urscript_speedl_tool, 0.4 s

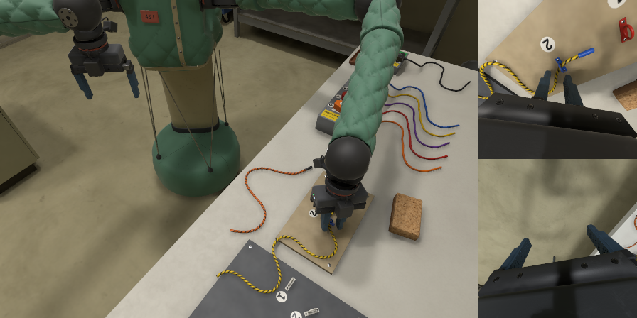R -333 467 643, 0 100 0, 100 0 2, 110. L 208 671 373, 2 99 -16, 99 0 13, 26. Camera 1502, -2 75 66, 100 3 0

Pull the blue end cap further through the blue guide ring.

speedl(in_tool([0.000, 0.000, 0.000, 0.00, 0.00, 0.00]), a=5) # right
rq_move(0) # right
speedl(in_tool([0.012, 0.011, -0.048, 0.05, 0.08, 0.36]), a=5) # left
rq_move(194) # left
